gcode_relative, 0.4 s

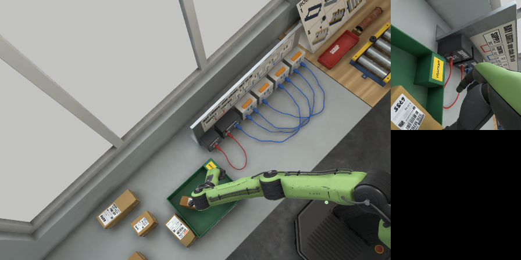R 323 -593 116, -39 32 -86, -59 -81 -3, 49, tips 15 3 124, 15 91 125, 7 43 74, -10 40 66. Base. Camera 451 -304 1621, -13 -34 -93, -72 68 -15

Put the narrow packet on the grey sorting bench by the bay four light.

G91 G1 X-5.1 Y16.6 Z-2.9 A5.5 B2.4 C-1.5 S49.2
